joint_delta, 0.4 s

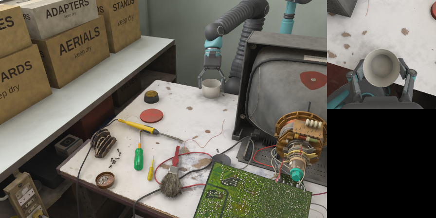R joints -29 -25 124 23 54 136, 337 236 39, 26 51 -82, 89 -45 0, 78. Torso joints 155. Camera 816 1110 591, -24 -80 -55, -95 32 -4

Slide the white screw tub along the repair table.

R381505480427474646499
